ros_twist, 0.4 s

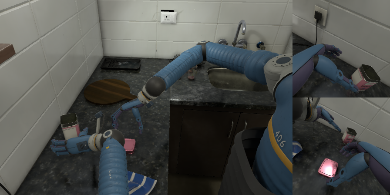R 612 -222 92, 8 34 -94, 99 -11 4, 101, tips 15 -16 141, 23 100 142, 6 100 142, -10 101 137. L 835 -123 126, 59 -69 -42, -76 -65 0, 116, tips 15 27 139, 23 -111 142, 6 -111 142, -11 -112 137. Camera 452 509 778, 9 -82 -57, -99 -10 0

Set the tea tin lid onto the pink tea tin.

right_twist: {linear: {x: 0.001, y: 0.004, z: -0.012}, angular: {x: -0.01, y: 0.01, z: 0.01}}
right_gripper: {position: 0.102}
right_thumb: {thumb_x: 0.000, thumb_y: 0.000, thumb_z: 0.000}
right_index: {index_x: 0.000, index_y: 0.000, index_z: 0.000}
right_middle: {middle_x: 0.000, middle_y: 0.000, middle_z: 0.000}
right_ring: {ring_x: 0.000, ring_y: 0.000, ring_z: 0.000}
left_twist: {linear: {x: 0.000, y: 0.000, z: 0.000}, angular: {x: 0.00, y: 0.00, z: 0.00}}
left_gripper: {position: 0.116}
left_thumb: {thumb_x: 0.000, thumb_y: 0.000, thumb_z: 0.000}
left_index: {index_x: 0.000, index_y: 0.000, index_z: 0.000}
left_middle: {middle_x: 0.000, middle_y: 0.000, middle_z: 0.000}
left_ring: {ring_x: 0.000, ring_y: 0.000, ring_z: 0.000}
